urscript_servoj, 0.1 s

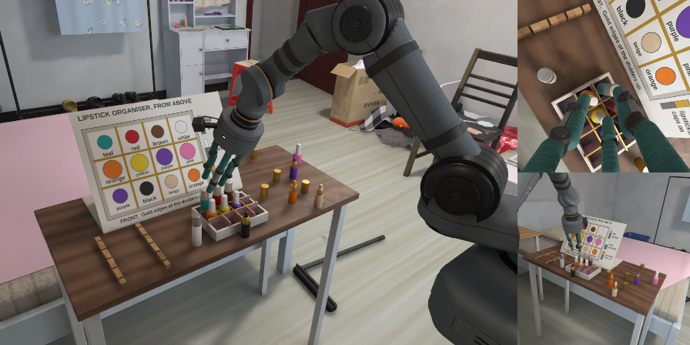R joints -32 16 38 97 -1 25 77, 686 236 895, 38 15 -91, 87 27 41, 35. Torso joints 719. Base. Camera -10 655 1375, 68 -55 -48, -60 -80 6
servoj([-0.5515, 0.2707, 0.6556, 1.6893, -0.0098, 0.4363, 1.3490])
rq_move(185)
set_torso([0.719])
set_base([0.000, 0.000, 0.0000])

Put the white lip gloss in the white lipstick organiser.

servoj([-0.7106, 0.3693, 0.6906, 1.6101, -0.2464, 0.5510, 1.6936])
set_base([0.000, 0.000, -0.0001])
